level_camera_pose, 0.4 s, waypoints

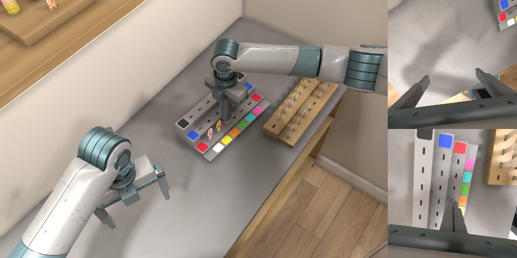R 33 877 649, 0 100 0, 71 0 -70, 1. L -190 739 293, 0 100 0, 88 0 48, 128. Base. Camera 952, -7 82 57, 100 8 0
R508719412500600500571500430001 L453685323500600500588500548128 B500500500

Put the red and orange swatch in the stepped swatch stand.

R508719412500600500571500430033
